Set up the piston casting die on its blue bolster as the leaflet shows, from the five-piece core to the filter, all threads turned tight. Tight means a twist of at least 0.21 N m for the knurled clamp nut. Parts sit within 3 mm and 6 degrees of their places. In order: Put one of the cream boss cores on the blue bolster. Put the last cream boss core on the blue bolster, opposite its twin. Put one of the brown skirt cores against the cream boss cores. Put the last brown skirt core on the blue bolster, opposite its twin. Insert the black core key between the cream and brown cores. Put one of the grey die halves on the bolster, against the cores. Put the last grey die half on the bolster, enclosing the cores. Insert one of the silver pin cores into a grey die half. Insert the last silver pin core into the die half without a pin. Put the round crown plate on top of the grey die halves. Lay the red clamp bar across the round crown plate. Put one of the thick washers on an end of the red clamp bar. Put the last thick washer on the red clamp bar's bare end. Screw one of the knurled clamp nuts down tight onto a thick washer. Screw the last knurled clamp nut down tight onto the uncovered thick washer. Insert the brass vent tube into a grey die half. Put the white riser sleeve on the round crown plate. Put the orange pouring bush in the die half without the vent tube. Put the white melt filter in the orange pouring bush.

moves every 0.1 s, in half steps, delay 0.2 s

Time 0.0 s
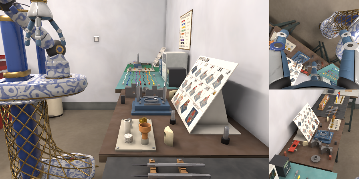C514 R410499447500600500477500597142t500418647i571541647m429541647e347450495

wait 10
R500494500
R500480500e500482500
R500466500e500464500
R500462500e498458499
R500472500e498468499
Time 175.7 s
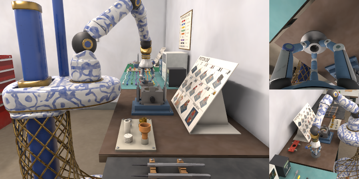C514 R519557565500600500534501406030t500479645i520512646m479512647e495441506

R505458390499530502500
R505460388499530502500
R504460389499532502500e456460438
R504460389499532502500
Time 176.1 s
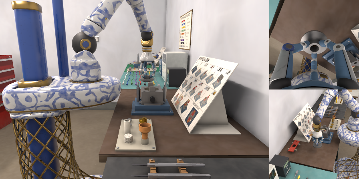C514 R520548544500600501515501401030t500479645i520512646m480512647e486430492

R506460389499532502500
R505460390497530500500
R505460390497530500500
R504460389499532502500
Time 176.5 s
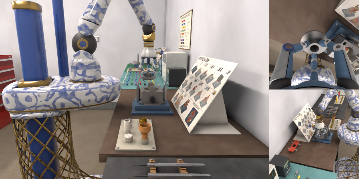C514 R521541521500600501492501400030t500479645i520512646m480512647e474422481

R504462392499530502500
R504468398499524502500
R504488413497518500500
R502516433497512500500
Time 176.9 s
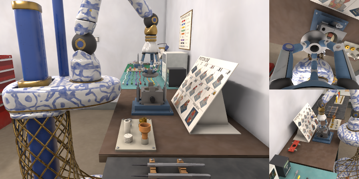C514 R521534498500600500471500404030t500479645i520512646m480512647e463419476

R501536459
R501542480500502500500
R500532494
R498514499
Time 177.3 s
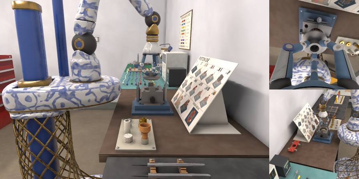C514 R522538486499600500464500407030t500479645i520512646m480513647e467420474

hold
hold
Rt500528483i462479470m539478469
R502498501497500500500
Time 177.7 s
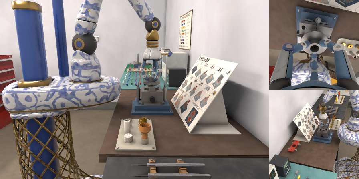C514 R522542486499600500464500407030t500479645i520512646m480513647e469420474

R502500501496500502500
R500504500496500502500
R499506502
R497506500
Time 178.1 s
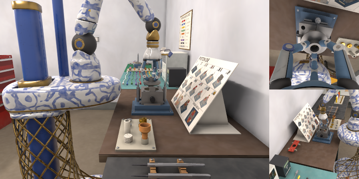C514 R522543486499600498464498407030t500479645i520512646m480513647e470421474

R500506500
R500506500
R500506500
R498504499
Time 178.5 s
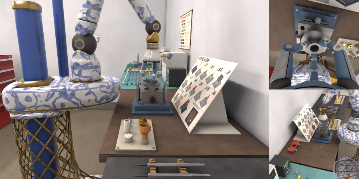C514 R522545486499600498464497407030t500479645i520512646m480513647e472421474

R498504499
R500506500i461480470
R500506500
R500506500
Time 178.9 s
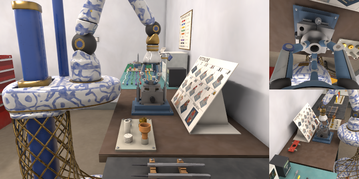C514 R522547486499600498464498407030t500479645i520512646m480513647e474422474

R500506500
R500506500
R498504499
R498506499
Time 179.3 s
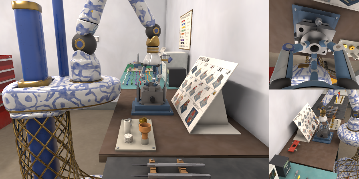C514 R522549486499600498464498407030t500479645i520513646m479512647e476423474

hold
R501502498t500528484i463479472
hold
hold
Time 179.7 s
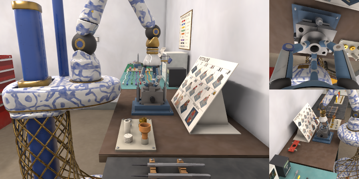C514 R522550486499600498464498407030t500479645i519513646m479512647e476423474

R500496500
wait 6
Ri462479471m540478469
R500500500t500520490i471484482m531484481
Rt500506497i491495496m510495496
Rt500499500i500500501m499500500
Rt500499500i501501500m499500500
Rt500499500i501501500m499501500
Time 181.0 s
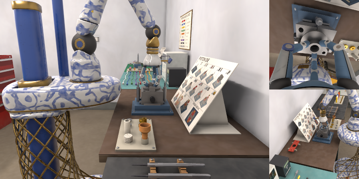C514 R522550486499600498464498407034t500477646i522514647m477514647e476423474

Rt500498500i501501500m499501500
Rt500495500i504502499m496502499
Rt500493500i505502499m496502499
Rt500495501i504501500
Rm499500500
hold
